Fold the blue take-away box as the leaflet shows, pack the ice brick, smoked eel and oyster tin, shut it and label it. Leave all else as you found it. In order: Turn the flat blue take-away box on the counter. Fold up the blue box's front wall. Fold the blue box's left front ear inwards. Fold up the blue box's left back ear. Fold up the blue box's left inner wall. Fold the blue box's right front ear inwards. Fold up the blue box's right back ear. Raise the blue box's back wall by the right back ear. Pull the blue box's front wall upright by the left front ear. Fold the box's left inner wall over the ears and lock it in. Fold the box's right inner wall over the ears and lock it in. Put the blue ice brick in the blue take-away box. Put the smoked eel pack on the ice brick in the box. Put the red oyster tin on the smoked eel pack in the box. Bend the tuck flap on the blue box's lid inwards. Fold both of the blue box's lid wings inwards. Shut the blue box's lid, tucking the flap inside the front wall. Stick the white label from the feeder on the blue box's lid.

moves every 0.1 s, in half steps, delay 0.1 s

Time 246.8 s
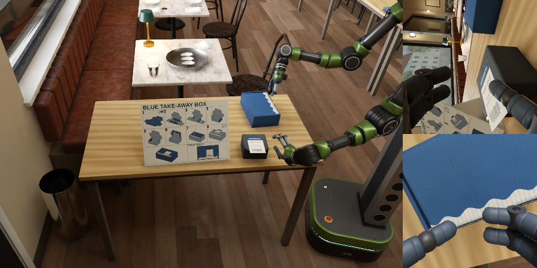C540 R606756641484599498513504599025t500478630i512521631m488520631e702702649 L596761544464518592507598484042t500530646i512471647m488471647e694708525

B491567456
B492565458
B492562459
B492559462
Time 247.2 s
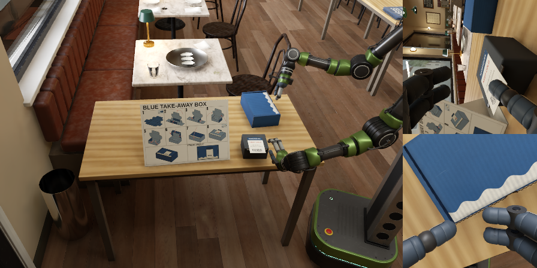C540 R611756631484599500526504597025t500478630i512521631m488520631e707702627 L589761536476518595504598483042t500530646i512471647m488471647e684708505

B492556464
B493551466
B493546469
B494542473
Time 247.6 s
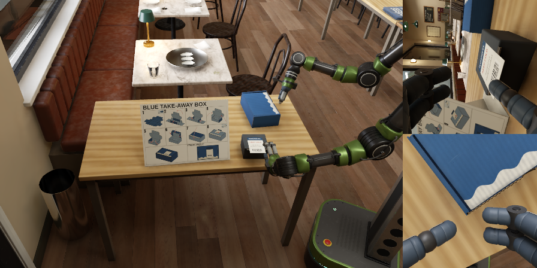C540 R614756623484599502536504593025t500478630i512521631m488520631e710702608 L582761531486518597503598483042t500530646i512471647m488471647e673708489

B495537476
B496531479
B496525483
B497520487
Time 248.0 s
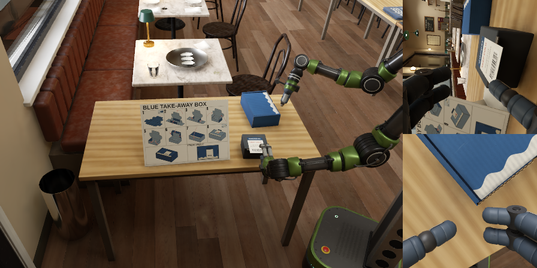C540 R616756617484599503542504591025t500478630i512521631m488520631e710702595 L577761528493518598502598482042t500530646i512471647m488471647e665708479

B498514491
B499507496
hold
hold
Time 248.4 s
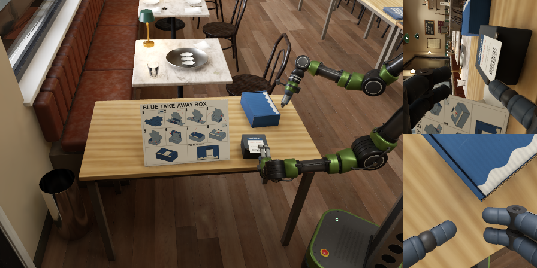C540 R616756615485599503544504590025t500478630i512521631m488520631e710702590 L576761527495518598501598482042t500530646i512471647m488471647e662708475

hold
hold
hold
L503520503t500495500i500504500m500504500
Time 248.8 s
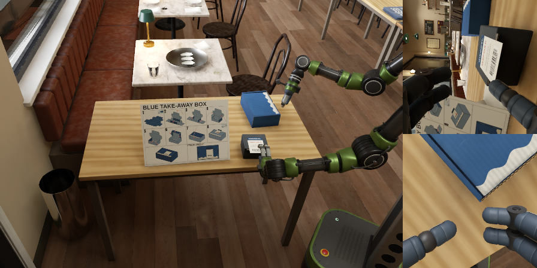C540 R617756616484599503544504590025t500478630i512521631m488520631e710702590 L576761527495518598501598482042t500530646i512471647m488471647e662708475

L505540511i500505500m500505500
L506556519t500494500i500505500m500505500
L505556526t500498500i500501500m500501500
L504550535t500493498i500505499m500505499
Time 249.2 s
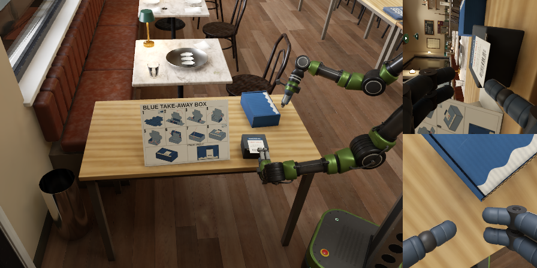C540 R617756615484599503544504590025t500478630i512521631m488520631e710702590 L576768529495517598501598483032t500525646i512476647m488475647e660708476

L504540544t500497499i500502499m500502499
L501526552t500494498i500505499m500505499
L501516556t500502501i500499501m500500501
L501506543t500503501i500499501
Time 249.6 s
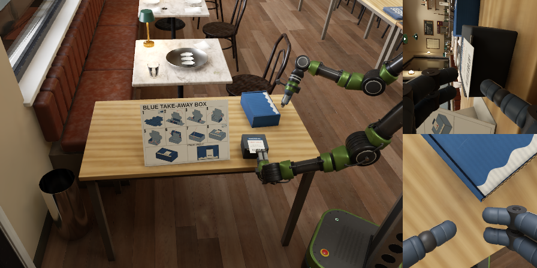C540 R617756616484599503544504590025t500478630i512521631m488520631e710702590 L577774536495517598501598483023t500520644i512479646m488479646e656706478

hold
L501498508
hold
hold
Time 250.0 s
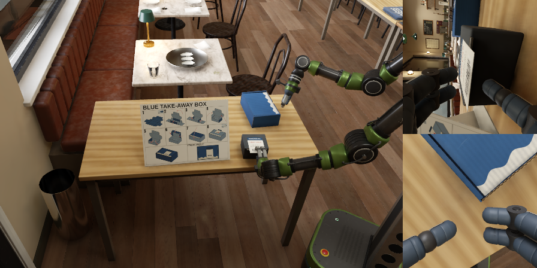C540 R617756616484599503544504590025t500478630i512521631m488520631e710702590 L576775541495518598501598482028t500523645i512478647m488478647e654706480

Lt500496500i500504500m500505500
Lt500495500i500505500m500506500
Lt500495500i500505500m500506500
Lt500495500i500505500m500506500
Lt500495500i500505500m500506500
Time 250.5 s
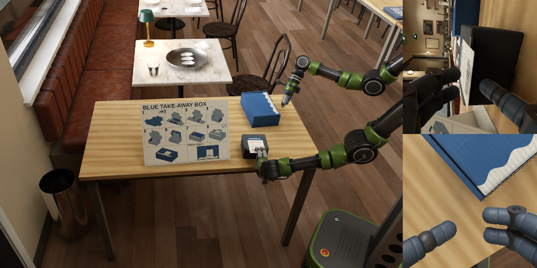C540 R617756616484599503544504590025t500478630i512521631m488520631e710702590 L576775540495518598501598482019t500519645i512482647m488482647e654705480

Lt500495500i500505500m500506500
Lt500495500i500505500m500506499
Lt500495500i500506500m500506499
Lt500495500i500506500m500506500
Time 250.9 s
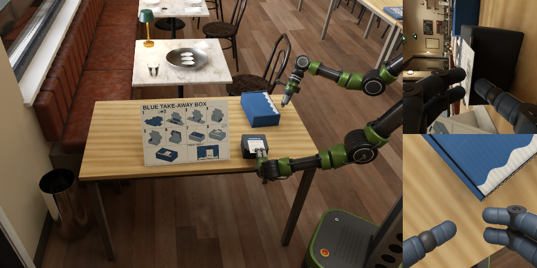C540 R617756616484599503544504590025t500478630i512521631m488520631e710702590 L576775540495518598501598482008t500513645i512488647m488489647e654705480

Lt500495500i500506500m500505500
Lt500495500i500505500
Lt500495498i500504498m500504498
Lt500490494i500508495m500508495
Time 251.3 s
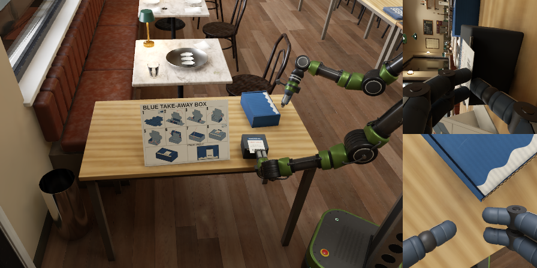C540 R617756616484599503544504590025t500478630i512521631m488520631e710702590 L576775540495518598501598482000t500508646i512493647m488494647e654705480

Lt500485491i500511493m500512493
Lt500486492i500511494
Li500511495m500512495
hold
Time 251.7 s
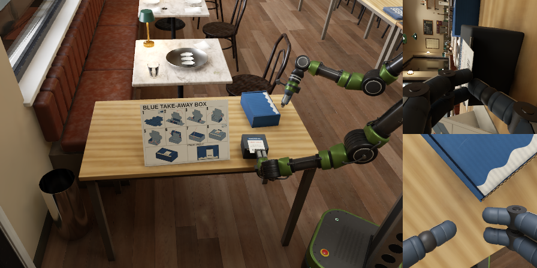C540 R617756616484599503544504590025t500478630i512521631m488520631e710702590 L576775541495518598501598482000t500506644i512494646m488494646e654705480

L504488498
L503470497
L504452494
L503440492
L503438488
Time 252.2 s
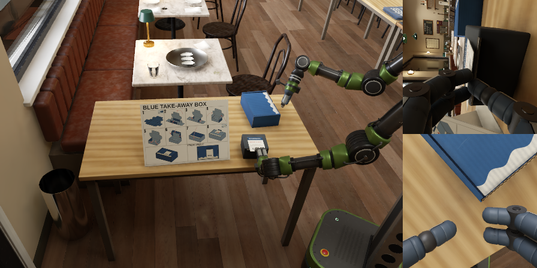C540 R617756616485599503544504590025t500478630i512521631m488520631e710702590 L576772541495518598501598482000t500506644i512494646m488495646e657707479

L503436488
L504440483
L502442480
L504444474
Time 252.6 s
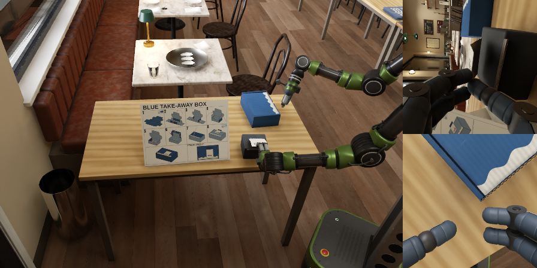C540 R617756615484599503544504590025t500478630i512521631m488520631e710702590 L577761538495518598501598482000t500506644i512494646m488495646e662708478

L505444472503500501500
L504454474
hold
L503488492
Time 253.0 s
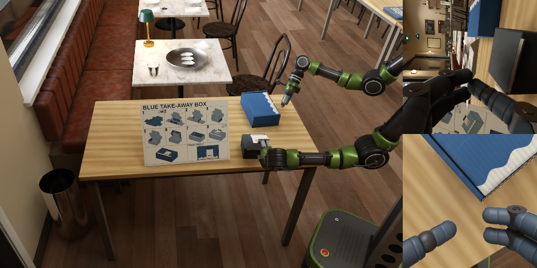C540 R617756616484599503544504590025t500478630i512521631m488520631e710702590 L577753534495518598501598482000t500506644i512494646m488495646e665709477

hold
hold
hold
hold
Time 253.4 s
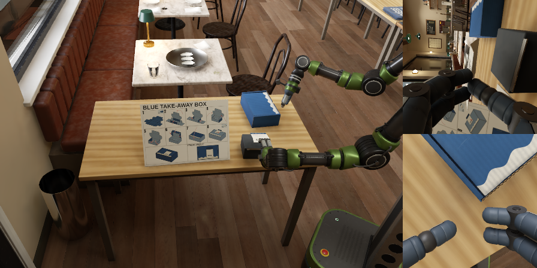C540 R617756616485599503544504590025t500478630i512521631m488520631e710702590 L577751533495517598501599483000t500506644i512494646m488495646e665709477

L503498501
L503498503
Lt500488494m500513494
hold
hold
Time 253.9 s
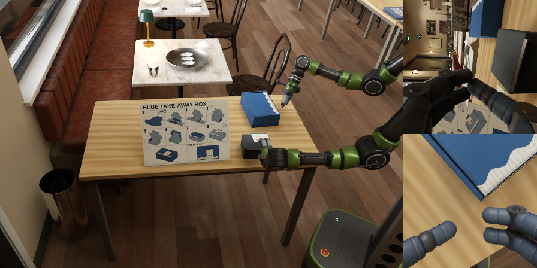C540 R617756616484599503544504590025t500478630i512521631m488520631e710702590 L577751533495517598501599483000t500506644i512494646m488495646e665709477

L541500543497476499500
L579500586497452499500
L612500621496434500500
L622494628498428501500
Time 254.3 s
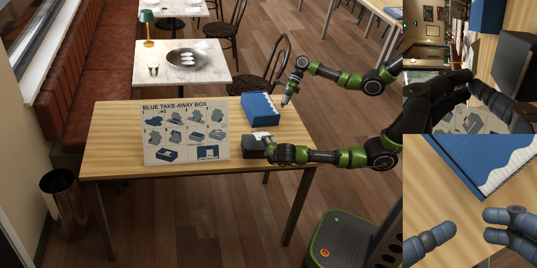C540 R616756615485599503544504590025t500478630i512521631m488520631e710702590 L583752541480519596504598481000t500506644i512494646m488495646e675712477

L616492620498432501500
L604492607500438500500
L592494600500442500500
L587496599502444499500
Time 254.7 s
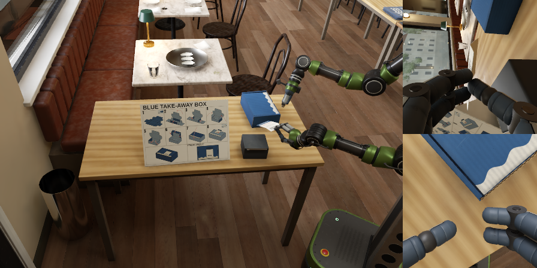C540 R617756616484599503544504590025t500478630i512521631m488520631e710702590 L601752561446522581512598482000t500506644i512494646m488495646e699713471

L587496599502444499500
L592496606502442499500
L601496615500436500500
L590492600500444500500
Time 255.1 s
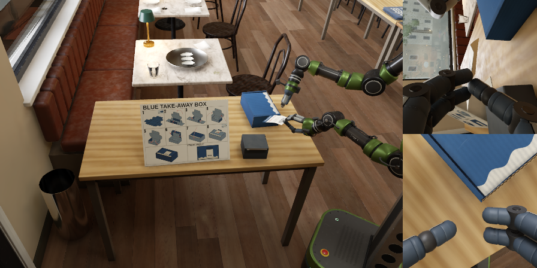C540 R617756616485599503544504590025t500478630i512521631m488520631e710702590 L615752577423523559518597486000t500506644i512494646m488495646e696713468

L561492565
L529494527502482499500
hold
hold
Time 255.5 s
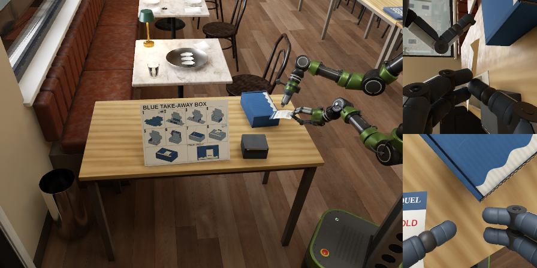C540 R617756616484599503544504590025t500478630i512521631m488520631e710702590 L624751588412522542520597490000t500506644i512494646m488495646e690713482

hold
hold
B501496502
B502490506
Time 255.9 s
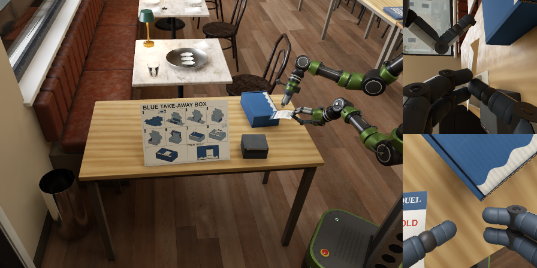C540 R617756616484599503544504590025t500478630i512521631m488520631e710702590 L624751587412523542520597490000t500506644i512494646m488495646e690713482

B504483511
B506476516
B508469520
B510463524
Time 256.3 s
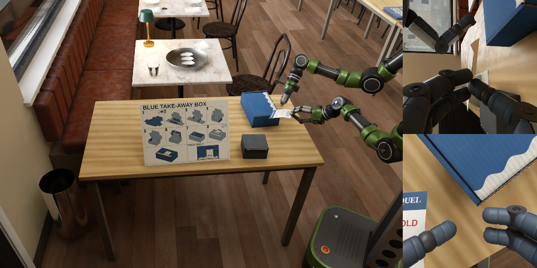C540 R615756619484599503541504591025t500478630i512521631m488520631e710702595 L624751590411523539521597491000t500506644i512494646m488495646e693713487

B512457528
B513452532
B514447535
B515443538
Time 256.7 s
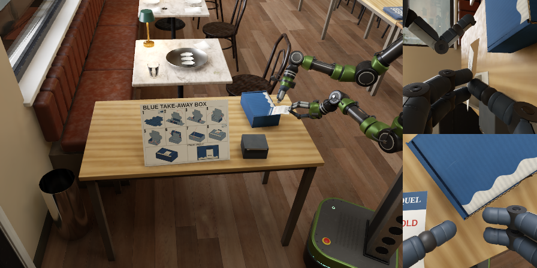C540 R612756627484599501533504594025t500478630i512521631m488520631e708702610 L623751600408523531522597493000t500506644i512494646m488495646e700713501

B517439541
B518436543
B519434544
B519432545
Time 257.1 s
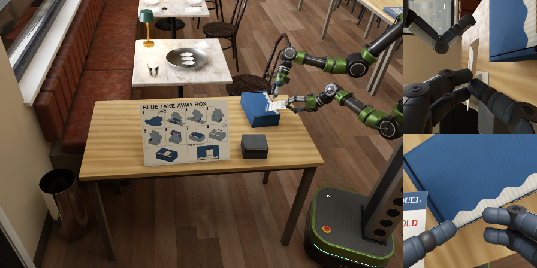C540 R606756637484599499521504598025t500478630i512521631m488520631e704702632 L620751611404523519522597496000t500506644i512494646m488495646e709713522

B519431545
B519431546
B519432545
B519433545
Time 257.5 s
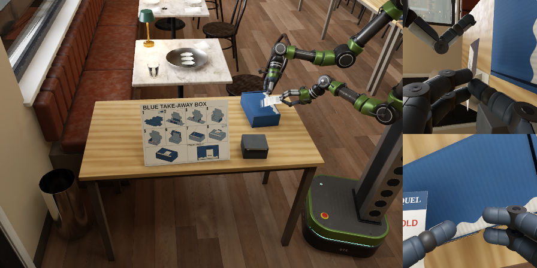C540 R598756648484599497508504600025t500478630i512521631m488520631e695702655 L616751624403523506522597499000t500506644i512494646m488495646e715713547

B519434543
B518437542
B516441539
B515445537
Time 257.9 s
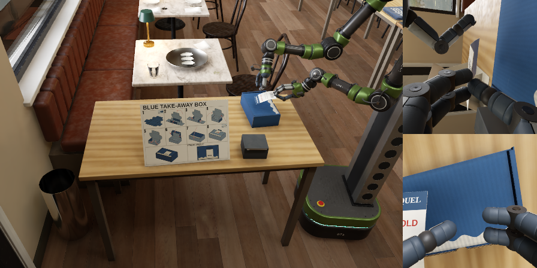C540 R589756657485599495495504600025t500478630i512521631m488520631e684702677 L609751636403523494523597501000t500506644i512494646m488495646e718713572

Lt500488495m500513493 B514449533
B512454530
B510460526
B509466523
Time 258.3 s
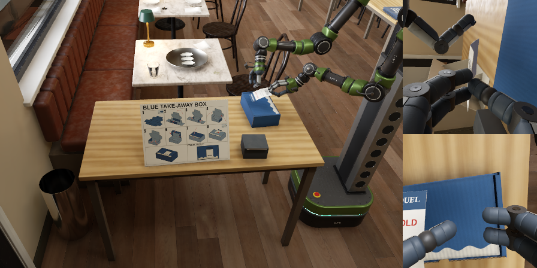C540 R582756663485599494485504599025t500478630i512521631m488520631e674702692 L604751644404523485522597504000t500507645i512494646m488495646e718713592

B507473518
B505479514
B503486509
B502493505
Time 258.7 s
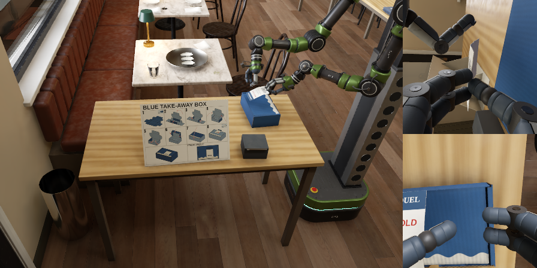C540 R577756665486599493480504598025t500478630i512521631m488520631e668702701 L601751648405523480522597505000t500507645i512494646m488495646e717713603

hold
hold
hold
hold
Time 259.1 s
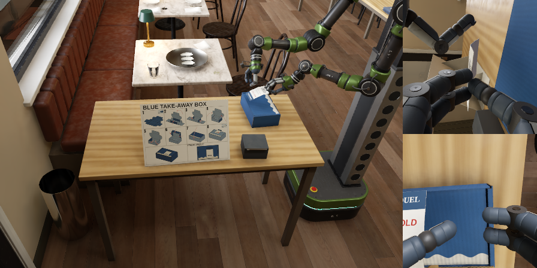C540 R577756665486599493480504598025t500478630i512521631m488520631e667702702 L601751647405523479522597505000t500507645i512494646m488495646e717713604

hold
R509498526 L503500523500502500500
R516498546501502502500 L506500539500506500500
R516498546 L508498538
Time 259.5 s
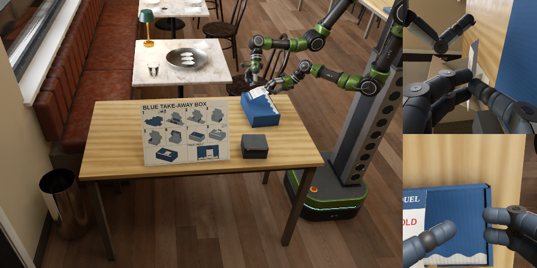C540 R578756667486599493480504598025t500478630i512521631m488520631e667702702 L601752649405523480522597505000t500507645i512494646m488495646e717713604

R511498526 L506498524
hold
hold
hold
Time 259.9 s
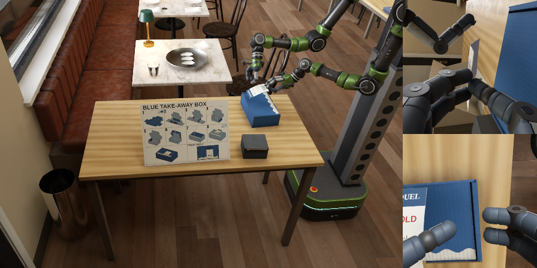C540 R579756672485599493481504598025t500478630i512521631m488520631e670704704 L601751653404523482522597504000t500507645i512494646m488495646e716713606

hold
hold
L504498498
R504496498 L503498497
hold
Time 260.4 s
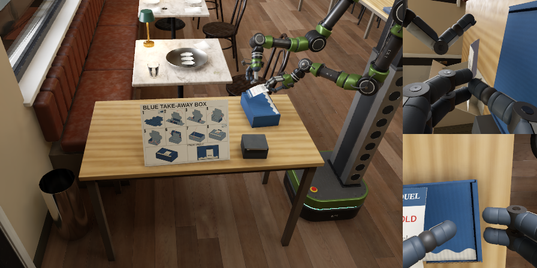C540 R579756672485599494481504598025t500478630i512521631m488520631e670704704 L601751653404523482522597504000t500507645i512494646m488495646e716713606

hold
hold
hold
L509514500501500497500
R502500495 L517528504500500496500
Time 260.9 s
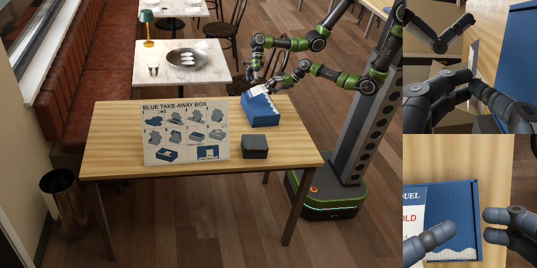C540 R579756671485599494481504598025t500478630i512521631m488520631e670704704 L601751653404523482522597504000t500507645i512494646m488495646e716713606

R506506469 L521540504501500493500
R509512441 L522540506500502491500
R512518418 L514538503502500490500
R513522409 L507534501501500488500
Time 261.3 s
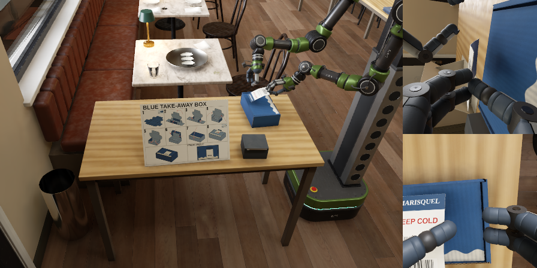C540 R580757666485599494481503598025t500478630i512521631m488520631e670704703 L604758653405527482526596505000t500507645i512494646m488495646e716713605

R513532411 L504530500503500488500
R511544421 L509530500503500488500
R509562446 L509530500503500488500
R506574469 L509528500501500488500
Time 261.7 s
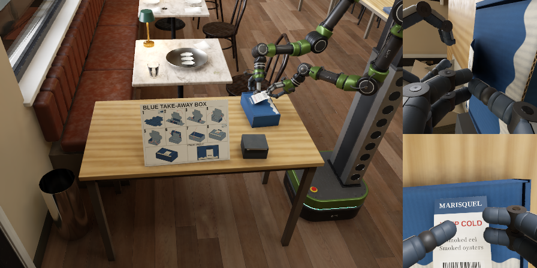C540 R581763652485599494481503598025t500478630i512521631m488520631e669703698 L605763654407533482533594506000t500507645i512494646m488495646e715713606

R505566487 L507520501
R503548497
R502532499
R503526501
